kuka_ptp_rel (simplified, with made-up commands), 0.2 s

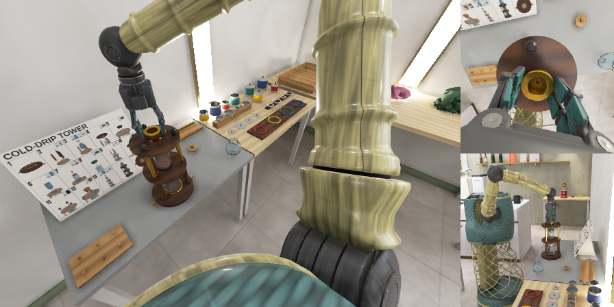R joints 149 32 37 113 -47 -66 66, 644 -164 334, -1 0 -100, -31 -95 1, 55. Torso joints 577. Camera 114 -54 670, 56 -47 -68, -64 -77 0

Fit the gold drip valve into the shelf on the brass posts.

PTP_REL {A1 -0.12, A2 -0.06, A3 -0.18, A4 0.23, A5 -0.16, A6 0.40, A7 0.12}
GRIP(43.9)
